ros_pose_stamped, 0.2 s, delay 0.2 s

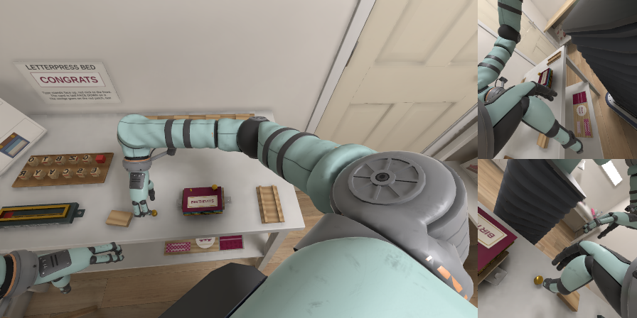R 431 -50 864, -1 -1 -100, -73 68 0, 27, tips 13 19 104, 18 60 105, 3 59 105. L 331 103 917, 0 0 -100, 3 100 0, 81, tips 13 11 103, 18 -90 104, 3 -89 105. Base. Head -40 49. Camera 92 -48 1415, 45 -43 -79, -64 -77 5
right_pose: {position: {x: 0.4312, y: -0.0503, z: 0.8644}, orientation: {x: 0.401, y: -0.916, z: 0.002, w: 0.005}}
right_gripper: {position: 0.0275}
right_thumb: {thumb_x: 0.0128, thumb_y: 0.0194, thumb_z: 0.1042}
right_index: {index_x: 0.0177, index_y: 0.0597, index_z: 0.1052}
right_middle: {middle_x: 0.0029, middle_y: 0.0593, middle_z: 0.1051}
left_pose: {position: {x: 0.3307, y: 0.1033, z: 0.9169}, orientation: {x: -0.014, y: -1.000, z: 0.001, w: 0.001}}
left_gripper: {position: 0.0806}
left_thumb: {thumb_x: 0.0127, thumb_y: 0.0111, thumb_z: 0.1030}
left_index: {index_x: 0.0177, index_y: -0.0895, index_z: 0.1040}
left_middle: {middle_x: 0.0033, middle_y: -0.0894, middle_z: 0.1051}
base: {forward: 0.0000, left: 0.0000, turn_left: 0.000}
head: {pan: -0.698, tilt: 0.850}

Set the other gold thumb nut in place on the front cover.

right_pose: {position: {x: 0.4322, y: -0.0484, z: 0.8480}, orientation: {x: 0.403, y: -0.915, z: -0.001, w: 0.002}}
right_gripper: {position: 0.0276}
right_thumb: {thumb_x: 0.0131, thumb_y: 0.0194, thumb_z: 0.1042}
right_index: {index_x: 0.0177, index_y: 0.0598, index_z: 0.1052}
right_middle: {middle_x: 0.0030, middle_y: 0.0594, middle_z: 0.1050}
left_pose: {position: {x: 0.3306, y: 0.1025, z: 0.9171}, orientation: {x: -0.014, y: -1.000, z: 0.001, w: 0.001}}
left_thumb: {thumb_x: 0.0128, thumb_y: 0.0103, thumb_z: 0.1031}
left_index: {index_x: 0.0176, index_y: -0.0895, index_z: 0.1040}
left_middle: {middle_x: 0.0033, middle_y: -0.0893, middle_z: 0.1050}
base: {forward: 0.0000, left: 0.0001, turn_left: 0.000}
head: {pan: -0.697, tilt: 0.851}
